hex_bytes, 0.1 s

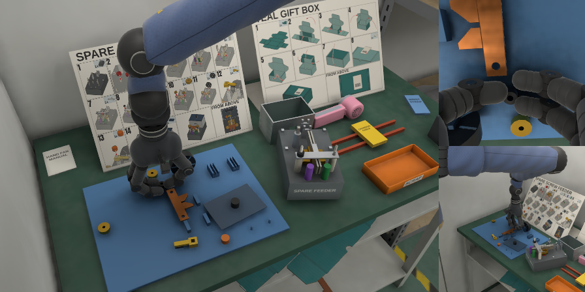R -134 720 613, 0 100 0, -95 0 -31, 5, tips 0 -16 159, 15 10 159, -15 14 160. Base. Camera 734, 0 69 73, 100 0 0

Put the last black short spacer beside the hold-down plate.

8038037D5800800800FDB800800800800800800800800800800800800
